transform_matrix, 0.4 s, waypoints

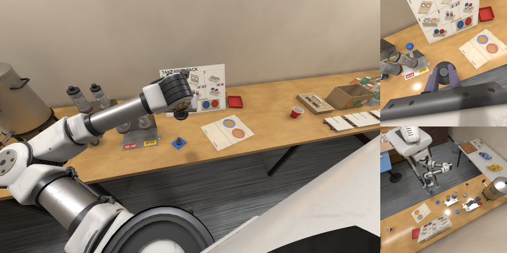R 639 -194 325, 55 -26 -79, -42 -91 0, 22. Base. Camera 240 -35 703, 60 -30 -74, -45 -89 0
matrix: 0.721 -0.416 0.553 0.639 -0.328 -0.909 -0.256 -0.194 0.610 0.003 -0.793 0.325; gripper: 0.022
base: 0.000 0.000 0.000

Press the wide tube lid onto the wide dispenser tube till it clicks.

matrix: 0.787 -0.108 0.608 0.722 -0.090 -0.994 -0.060 -0.064 0.611 -0.007 -0.792 0.314; gripper: 0.011
